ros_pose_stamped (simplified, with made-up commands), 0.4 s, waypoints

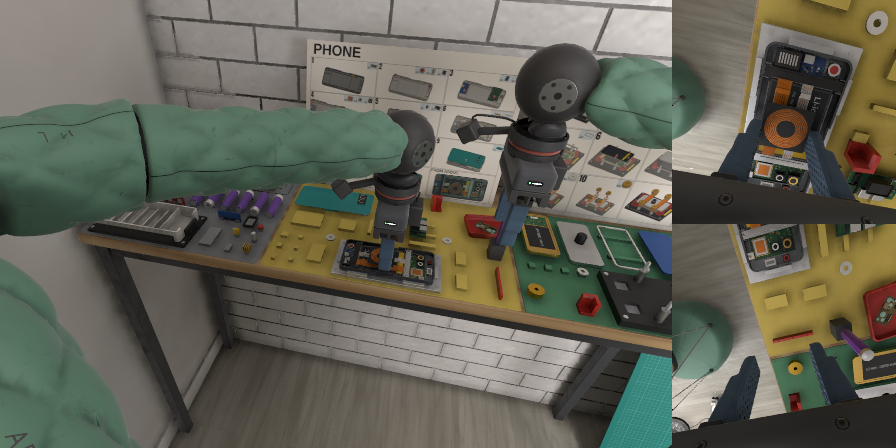R 700 219 133, 0 -1 -100, 100 2 0, 50. L 700 386 35, 0 0 -100, 100 3 0, 43. Camera 190 362 488, 77 17 -62, 24 -97 3
right_pose: {position: {x: 0.7004, y: 0.2187, z: 0.1327}, orientation: {x: 0.699, y: 0.715, z: -0.004, w: 0.001}}
right_gripper: {position: 0.0499}
left_pose: {position: {x: 0.7005, y: 0.3864, z: 0.0349}, orientation: {x: -0.696, y: -0.718, z: 0.001, w: 0.001}}
left_gripper: {position: 0.0432}

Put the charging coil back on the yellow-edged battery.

right_pose: {position: {x: 0.7004, y: 0.2184, z: 0.1329}, orientation: {x: 0.699, y: 0.715, z: -0.003, w: 0.001}}
left_pose: {position: {x: 0.7014, y: 0.3865, z: 0.0302}, orientation: {x: -0.696, y: -0.718, z: 0.000, w: 0.001}}
left_gripper: {position: 0.0397}
